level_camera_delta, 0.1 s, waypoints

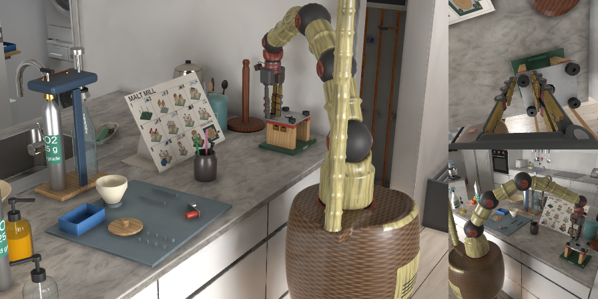R 185 844 2559, 0 100 0, 73 0 69, 35. Base. Camera 990, 0 36 93, 100 0 0

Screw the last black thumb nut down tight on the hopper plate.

R500499500500390500500 B500500500
